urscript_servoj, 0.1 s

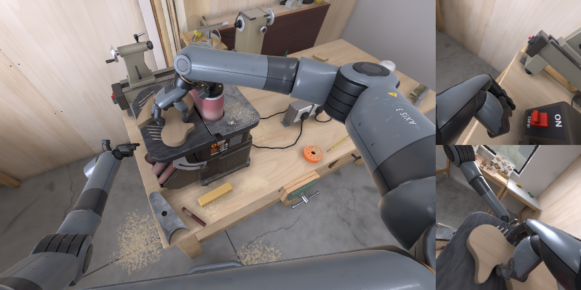R joints 75 33 -72 84 103 -55 -36, 568 84 1110, -1 0 -100, -5 100 0, 48, tips 18 14 124, 26 79 125, 6 78 125, -14 43 56. L joints 20 17 -4 53 51 -25 58, 676 296 849, 51 -74 -43, -59 -67 45, 0, tips 23 -44 81, 24 -48 124, 6 -44 75, -13 -40 67. Torso joints 836. Base. Head -7 54. Camera 121 -7 1580, 58 -7 -81, -12 -99 0
servoj([1.3161, 0.5823, -1.2490, 1.4667, 1.7909, -0.9664, -0.6208]) # right
rq_move(126) # right
set_thumb([0.018, 0.014, 0.124]) # right
set_index([0.026, 0.079, 0.125]) # right
set_middle([0.006, 0.078, 0.125]) # right
set_ring([-0.014, 0.043, 0.056]) # right
servoj([0.3405, 0.2918, -0.0621, 0.9263, 0.8863, -0.4327, 1.0074]) # left
rq_move(255) # left
set_thumb([0.023, -0.044, 0.081]) # left
set_index([0.024, -0.048, 0.124]) # left
set_middle([0.006, -0.044, 0.075]) # left
set_ring([-0.013, -0.040, 0.067]) # left
set_torso([0.836])
set_base([0.000, 0.000, 0.0000])
set_head([-0.1195, 0.9508])

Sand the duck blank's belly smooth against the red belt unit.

servoj([1.3150, 0.5975, -1.2582, 1.4830, 1.7666, -0.9391, -0.5619]) # right
rq_move(165) # right
set_thumb([0.025, 0.054, 0.111]) # right
set_index([0.025, 0.059, 0.121]) # right
set_middle([0.006, 0.052, 0.115]) # right
set_ring([-0.013, 0.043, 0.056]) # right
servoj([0.3440, 0.2896, -0.0627, 0.9218, 0.8813, -0.4314, 1.0103]) # left
set_thumb([0.023, -0.045, 0.081]) # left
set_index([0.023, -0.047, 0.123]) # left
set_base([0.000, 0.000, 0.0007])
set_head([-0.1175, 0.9503])
